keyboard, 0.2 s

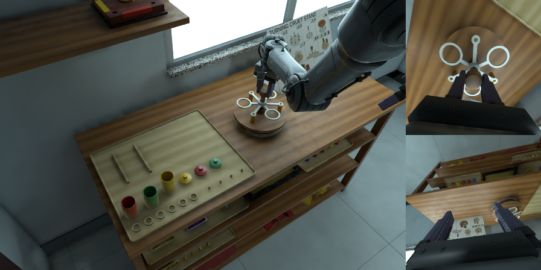R 630 651 767, -23 91 35, -84 0 -54, 94. L 246 765 953, 0 100 0, -76 0 65, 36. Base. Camera 923, 0 73 68, 100 0 0

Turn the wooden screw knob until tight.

L> e26 x5
